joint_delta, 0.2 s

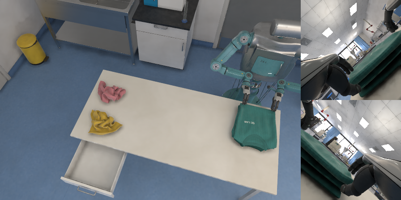R joints 34 34 -95 120 -55 -88 96, 395 -90 891, 69 3 -72, 72 3 69, 45, tips 15 16 124, 21 77 125, 4 77 125. L joints 53 40 -118 124 -49 -98 110, 385 135 891, 69 -3 -73, -73 4 -69, 46, tips 15 -16 125, 21 -77 125, 4 -77 125. Torso joints 348. Base. Camera 1624 -417 2678, -48 -20 -85, -33 94 -3

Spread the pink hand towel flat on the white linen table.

R495505500526511489481499t500500500i500500500m500500500 L479510519522494502477500t500501500i500500500m500499500 B500500500
